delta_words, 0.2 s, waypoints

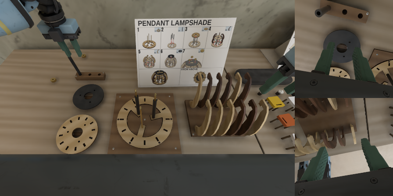R 357 283 213, 0 100 0, 100 0 0, 60. L -295 338 435, 0 100 -1, 100 0 1, 33. Base. Head 0 57. Camera 532, 0 84 54, 100 0 0

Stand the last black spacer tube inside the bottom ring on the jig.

R right 0 L left 37 down 16 away 26 tipaway 0 B500500500
